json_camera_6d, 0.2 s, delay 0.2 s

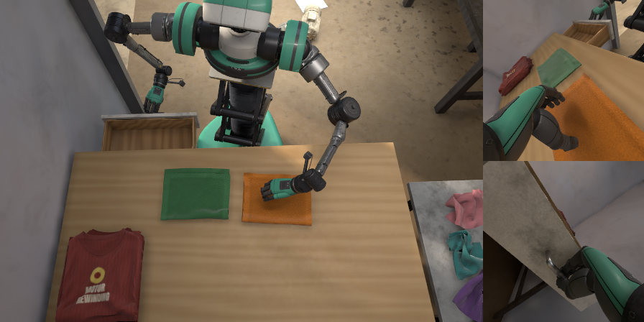R -430 -227 1704, -34 80 49, 2 53 -85, 0, tips 16 38 123, 19 50 125, 4 54 125, -13 57 122, -28 51 110. L 141 120 1349, -1 40 92, 100 8 -3, 77, tips 15 -1 124, 21 -93 125, 4 -93 125, -13 -94 122, -28 -95 107. Base. Camera 2176, 0 -40 -92
{"right": {"position": [-0.430, -0.227, 1.704], "rotation": [0.940, 0.278, 0.198, 0.021, 0.532, -0.846], "gripper": 0.000, "thumb": [0.016, 0.038, 0.123], "index": [0.019, 0.050, 0.125], "middle": [0.004, 0.054, 0.125], "ring": [-0.013, 0.057, 0.122], "little": [-0.028, 0.051, 0.110]}, "left": {"position": [0.141, 0.120, 1.349], "rotation": [0.084, -0.914, 0.397, 0.996, 0.080, -0.027], "gripper": 0.077, "thumb": [0.015, -0.001, 0.124], "index": [0.021, -0.093, 0.125], "middle": [0.004, -0.093, 0.125], "ring": [-0.013, -0.094, 0.122], "little": [-0.028, -0.095, 0.107]}, "base": [0.000, 0.000, 0.000]}

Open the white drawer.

{"right": {"position": [-0.428, -0.237, 1.707], "rotation": [0.942, 0.274, 0.194, 0.016, 0.541, -0.841], "gripper": 0.000, "thumb": [0.019, 0.066, 0.110], "index": [0.020, 0.034, 0.118], "middle": [0.005, 0.048, 0.121], "ring": [-0.012, 0.051, 0.120], "little": [-0.028, 0.051, 0.110]}, "left": {"position": [0.142, 0.119, 1.349], "rotation": [0.084, -0.913, 0.398, 0.996, 0.080, -0.026], "gripper": 0.077, "thumb": [0.015, -0.001, 0.124], "index": [0.021, -0.093, 0.125], "middle": [0.004, -0.093, 0.125], "ring": [-0.013, -0.093, 0.122], "little": [-0.027, -0.095, 0.107]}, "base": [0.000, 0.000, 0.000]}
